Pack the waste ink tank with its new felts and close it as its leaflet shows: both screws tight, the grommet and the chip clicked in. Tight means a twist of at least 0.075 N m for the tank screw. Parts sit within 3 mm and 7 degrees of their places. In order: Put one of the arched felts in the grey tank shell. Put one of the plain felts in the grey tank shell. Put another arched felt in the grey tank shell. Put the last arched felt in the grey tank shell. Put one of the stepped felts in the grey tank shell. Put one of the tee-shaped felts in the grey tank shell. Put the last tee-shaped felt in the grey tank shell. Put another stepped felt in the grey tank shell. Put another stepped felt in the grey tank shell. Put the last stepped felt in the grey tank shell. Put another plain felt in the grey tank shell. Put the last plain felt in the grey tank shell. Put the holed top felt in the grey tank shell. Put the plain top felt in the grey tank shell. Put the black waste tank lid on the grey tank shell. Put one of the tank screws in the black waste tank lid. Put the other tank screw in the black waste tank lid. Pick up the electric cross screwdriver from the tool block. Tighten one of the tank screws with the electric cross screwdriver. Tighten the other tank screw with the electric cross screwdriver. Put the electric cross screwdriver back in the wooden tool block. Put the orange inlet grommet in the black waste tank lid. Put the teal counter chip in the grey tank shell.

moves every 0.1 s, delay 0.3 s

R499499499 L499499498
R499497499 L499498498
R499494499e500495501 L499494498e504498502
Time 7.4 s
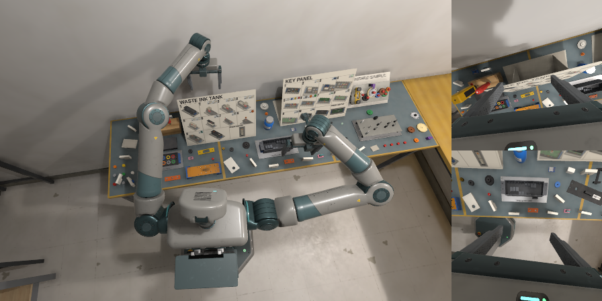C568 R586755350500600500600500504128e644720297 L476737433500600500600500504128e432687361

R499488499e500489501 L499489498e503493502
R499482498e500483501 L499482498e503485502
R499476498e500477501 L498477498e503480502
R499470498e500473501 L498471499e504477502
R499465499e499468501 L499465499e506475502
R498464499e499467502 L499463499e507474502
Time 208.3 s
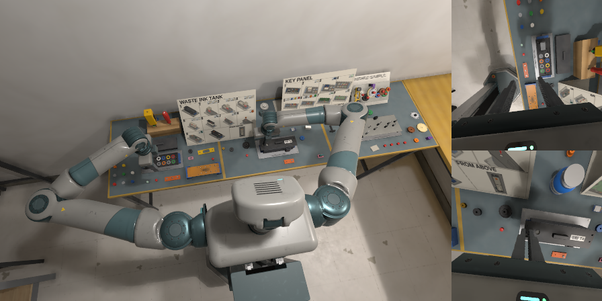C568 R553797381500600500599500516008e633707370 L420754338500600500485500599060e360687278

hold
R501503499
R501507499
R501509499
R501509499
R501508499
R501507499
hold
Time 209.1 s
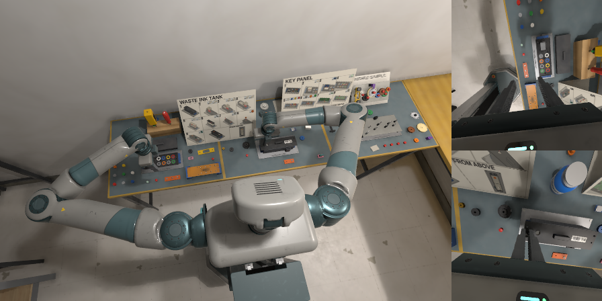C568 R553800381500600500599500516008e633708370 L420754338500600500485500599060e360687278

R501502499
hold
hold
R501500499500501500510
R501500499500501500509
R501500499
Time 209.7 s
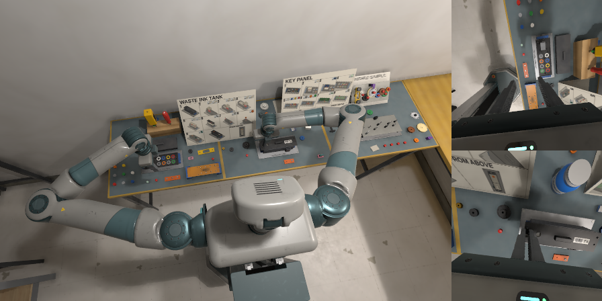C568 R553802381500600500599500516008e633709370 L420754338500600500485500599060e360687278

hold
R501496499
R501489499
R506482497
R516480493
R527482489
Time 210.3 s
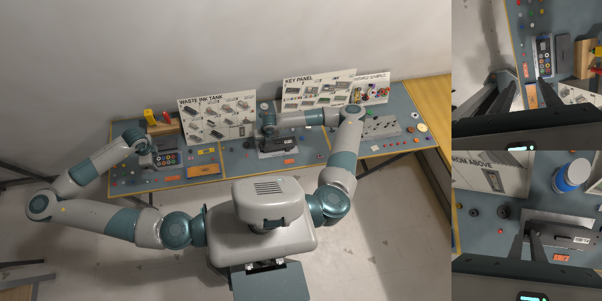C568 R553802381500600500599500515017e633709370 L420754338500600500485500599060e360687278

R534484485
R539488484500500500503
R540493483
R546499481
R556503477e549492460
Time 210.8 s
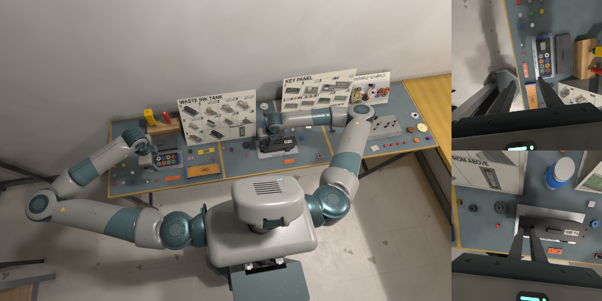C568 R559795378500600500599500515017e640705367 L420754338500600500485500599060e360687278

R565506473e555492450
R569506471e555490444
R561506473
R546504480
R529503487
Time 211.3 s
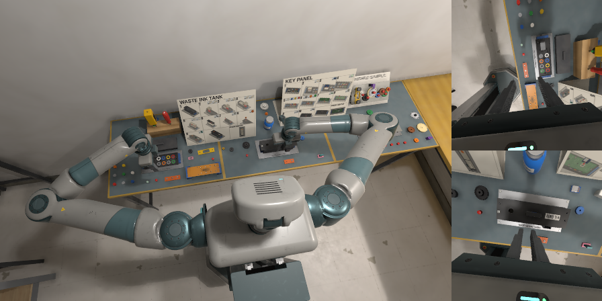C568 R578794371500600500599500515020e658702353 L420754338500600500485500599060e360687278

R515501494
hold
hold
hold
hold
